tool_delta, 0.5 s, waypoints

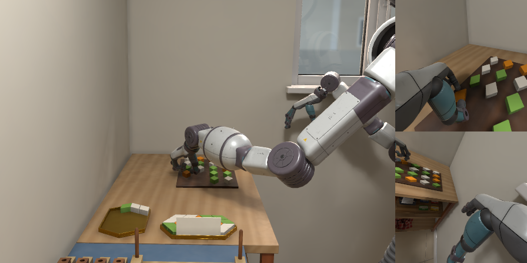R 502 380 2019, 0 100 1, -83 0 56, 119, tips 21 -14 152, 30 130 154, 6 130 155. L -38 539 1767, 20 92 33, 86 0 -51, 16, tips 24 -32 133, 25 -84 135, 9 -54 93. Base. Camera 1384, 0 20 98, 100 -1 0

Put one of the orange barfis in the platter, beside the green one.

R500500500t500500500 L500498502500499500494t500496498i501506499m500500497
